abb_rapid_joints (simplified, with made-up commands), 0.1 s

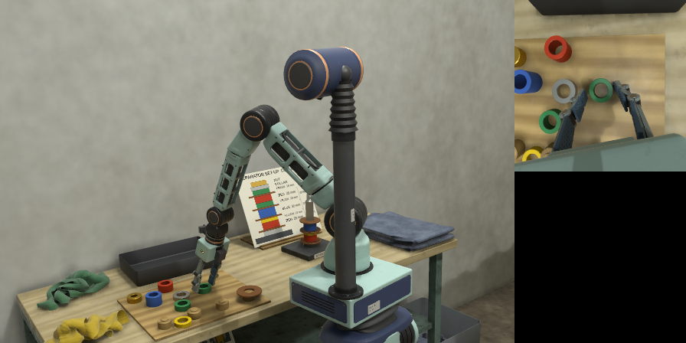R joints -30 37 -11 119 9 4 6, 526 158 902, 37 4 -93, 12 -99 0, 63. Torso joints 423. Base. Camera -942 1148 1674, 74 -63 -22, -66 -75 -5
MoveAbsJ [-29.5,37.2,-10.7,118.6,9.5,3.8,5.8], v10, fine, tool0;
g_MoveTo 62.9;
Set_torso [423.4];
Set_base [0.0,0.0,0.0];

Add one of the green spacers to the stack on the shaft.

MoveAbsJ [-29.2,37.6,-10.4,118.6,9.5,3.4,5.7], v30, fine, tool0;
Set_base [0.0,0.2,0.0];
